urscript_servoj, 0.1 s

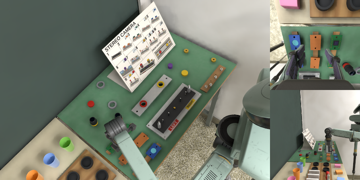R joints -80 103 77 112 72 97 71, 632 158 903, -1 -1 -100, 96 -28 -1, 64. Torso joints 589. Base. Camera 323 447 2007, 30 -45 -84, -91 -40 -11
servoj([-1.3892, 1.8041, 1.3498, 1.9556, 1.2579, 1.6861, 1.2477])
rq_move(120)
set_torso([0.589])
set_base([0.000, 0.000, 0.0000])

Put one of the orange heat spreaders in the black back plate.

servoj([-1.3948, 1.7865, 1.3874, 1.9572, 1.2973, 1.6572, 1.2640])
set_base([0.000, 0.000, 0.0001])
